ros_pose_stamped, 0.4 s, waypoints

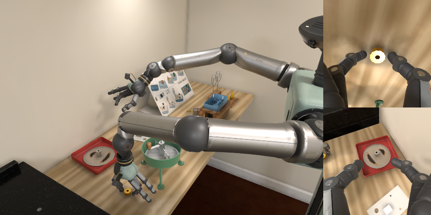R 830 48 237, 43 69 -58, 86 -50 4, 50, tips 0 -35 145, 23 102 129, 0 33 146, -23 103 129. L 656 318 22, 0 1 -100, 100 3 0, 37, tips 0 28 145, 23 -103 129, 0 -26 146, -23 -102 129. Camera 250 918 771, 35 -81 -47, -92 -39 -1
right_pose: {position: {x: 0.8302, y: 0.0485, z: 0.2366}, orientation: {x: -0.766, y: -0.450, z: -0.406, w: 0.214}}
right_gripper: {position: 0.0495}
right_thumb: {thumb_x: 0.0000, thumb_y: -0.0347, thumb_z: 0.1447}
right_index: {index_x: 0.0230, index_y: 0.1023, index_z: 0.1294}
right_middle: {middle_x: 0.0000, middle_y: 0.0325, middle_z: 0.1463}
right_ring: {ring_x: -0.0230, ring_y: 0.1025, ring_z: 0.1293}
left_pose: {position: {x: 0.6562, y: 0.3179, z: 0.0220}, orientation: {x: -0.697, y: -0.717, z: -0.002, w: 0.003}}
left_gripper: {position: 0.0369}
left_thumb: {thumb_x: 0.0000, thumb_y: 0.0284, thumb_z: 0.1453}
left_index: {index_x: 0.0230, index_y: -0.1027, index_z: 0.1291}
left_middle: {middle_x: 0.0000, middle_y: -0.0262, middle_z: 0.1462}
left_ring: {ring_x: -0.0230, ring_y: -0.1023, ring_z: 0.1293}

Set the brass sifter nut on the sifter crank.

right_pose: {position: {x: 0.8326, y: 0.0473, z: 0.2375}, orientation: {x: -0.766, y: -0.449, z: -0.407, w: 0.213}}
right_gripper: {position: 0.0502}
right_thumb: {thumb_x: 0.0000, thumb_y: -0.0351, thumb_z: 0.1447}
right_index: {index_x: 0.0230, index_y: 0.1013, index_z: 0.1295}
right_middle: {middle_x: 0.0000, middle_y: 0.0322, middle_z: 0.1461}
right_ring: {ring_x: -0.0230, ring_y: 0.1019, ring_z: 0.1289}
left_pose: {position: {x: 0.6562, y: 0.3177, z: 0.0220}, orientation: {x: -0.697, y: -0.717, z: -0.002, w: 0.003}}
left_gripper: {position: 0.0329}
left_thumb: {thumb_x: 0.0000, thumb_y: 0.0244, thumb_z: 0.1453}
left_index: {index_x: 0.0230, index_y: -0.1019, index_z: 0.1300}
left_middle: {middle_x: 0.0000, middle_y: -0.0233, middle_z: 0.1472}
left_ring: {ring_x: -0.0230, ring_y: -0.1030, ring_z: 0.1288}
